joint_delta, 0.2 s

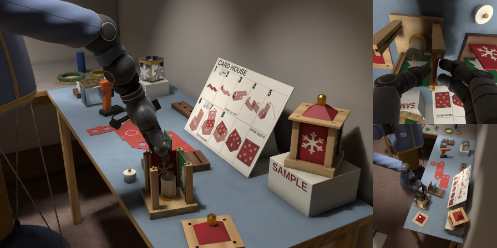R joints 116 35 -124 107 -45 6 31, 833 -104 137, 25 28 -92, -66 75 5, 12, tips 0 -18 176, 15 16 178, -15 17 178. Torso joints 611. Base. Camera 1301 -1001 644, -37 84 -39, 92 40 -1

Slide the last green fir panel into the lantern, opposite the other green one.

R511500510506485501527501t500500500i500500500m500500500 B500500500
